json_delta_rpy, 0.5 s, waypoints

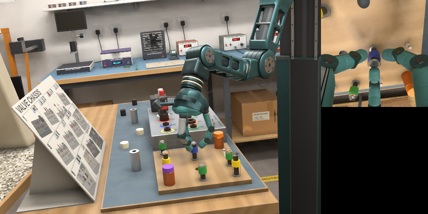R 555 -24 70, 0 0 -100, -99 -16 0, 27, tips 0 -21 152, 19 11 152, -19 11 152. Base. Camera 1274 640 452, -65 -71 -26, -71 69 -10

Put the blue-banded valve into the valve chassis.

{"arm": {"position": {"x": 0.0, "y": -0.5, "z": -3.3}, "rotation": {"roll": 0.0, "pitch": -0.1, "yaw": 0.0}, "grip": 0.11, "thumb": {"thumb_x": 0.0, "thumb_y": 2.9, "thumb_z": 0.2}, "index": {"index_x": -7.1, "index_y": -3.8, "index_z": 0.1}, "middle": {"middle_x": 1.5, "middle_y": -1.5, "middle_z": 0.3}}}
